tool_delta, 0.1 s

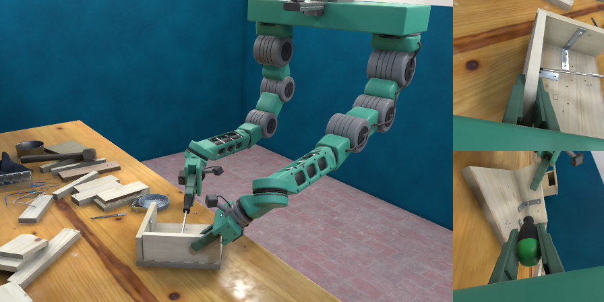R -100 610 1184, -6 22 -97, -1 -97 -22, 27. L -75 631 979, -77 64 4, 6 0 100, 14. Base. Camera 692, 1 36 93, 100 -2 0

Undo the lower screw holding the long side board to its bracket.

R500500500499500559474 L500501500499500500486 B500500500
